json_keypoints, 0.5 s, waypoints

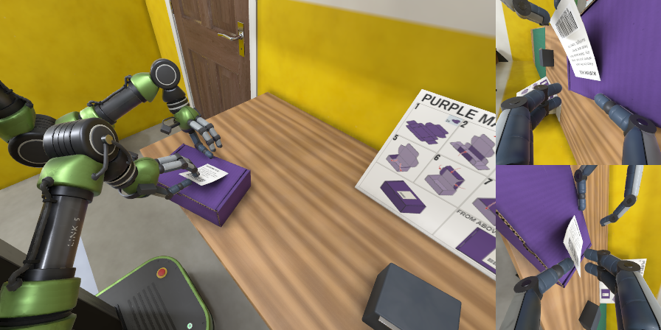R 358 -63 957, 82 0 -57, 57 -1 82, 15, tips 0 -15 144, 12 17 147, -12 16 147. L 466 8 935, 10 -84 -53, -7 52 -85, 48, tips 0 33 145, 12 -32 146, -12 -33 147. Base. Camera 247 -448 1371, 42 56 -71, 78 -63 -3
{"right": {"points": [259.4, -62.9, 1026.4, 347.6, -63.2, 943.2, 367.6, -63.6, 971.7], "thumb": [0.0, -15.3, 143.6], "index": [11.5, 16.8, 146.7], "middle": [-11.5, 16.3, 146.5]}, "left": {"points": [453.3, 109.2, 998.5, 463.6, 26.0, 906.2, 468.1, -9.7, 963.9], "thumb": [0.0, 32.6, 144.8], "index": [11.5, -32.4, 146.4], "middle": [-11.5, -32.6, 146.8]}, "base": [0.0, 0.0, 0.000]}

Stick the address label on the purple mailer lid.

{"right": {"points": [260.3, -84.0, 1033.5, 348.2, -85.1, 949.7, 369.1, -85.5, 979.7], "thumb": [0.0, -16.5, 145.1], "index": [11.5, 16.9, 146.6], "middle": [-11.5, 16.7, 146.6]}, "left": {"points": [454.1, 109.6, 993.9, 463.6, 30.7, 894.4, 469.4, -13.9, 966.8], "thumb": [0.0, 49.7, 145.8], "index": [11.5, -32.8, 146.4], "middle": [-11.5, -33.5, 146.9]}, "base": [0.2, 0.0, 0.000]}
